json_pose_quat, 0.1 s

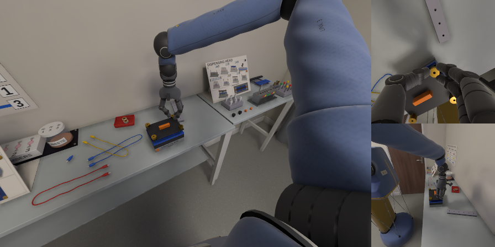R 724 -207 119, 0 0 -100, -51 -86 0, 12, tips 0 -18 176, 15 16 177, -15 17 178. Base. Camera 134 -39 591, 69 -29 -66, -39 -92 0
{"arm": {"position": [0.724, -0.207, 0.119], "rotation": [0.001, 0.964, -0.266, 0.000], "gripper": 0.012, "thumb": [0.000, -0.018, 0.176], "index": [0.015, 0.016, 0.177], "middle": [-0.015, 0.017, 0.178]}, "base": [0.000, 0.000, 0.000]}

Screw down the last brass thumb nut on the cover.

{"arm": {"position": [0.724, -0.207, 0.118], "rotation": [0.000, 0.888, -0.461, -0.001], "gripper": 0.000, "thumb": [0.000, -0.001, 0.169], "index": [0.015, 0.005, 0.173], "middle": [-0.015, 0.002, 0.173]}}
